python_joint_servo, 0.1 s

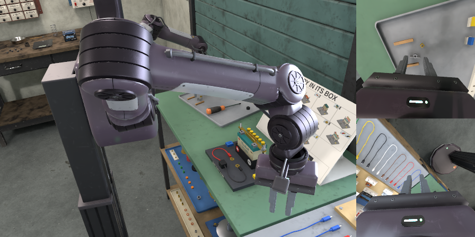R joints 5 131 -14 121 -61 31 62, 355 -429 295, 0 0 -100, -87 50 1, 21. L joints 88 71 -124 60 -58 17 -3, 416 614 46, 0 0 -100, 100 6 0, 41. Torso joints 840. Base. Camera 102 -843 814, 11 84 -52, 98 -17 -8
right.servo_j([0.087, 2.290, -0.238, 2.105, -1.064, 0.549, 1.080])
right.gripper.move(0.021)
left.servo_j([1.540, 1.239, -2.160, 1.039, -1.018, 0.291, -0.055])
left.gripper.move(0.041)
torso.move(0.840)
base.move(0.000, 0.000, 0.000)

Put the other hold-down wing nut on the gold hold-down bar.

left.servo_j([1.482, 1.217, -2.156, 1.015, -0.967, 0.307, -0.038])
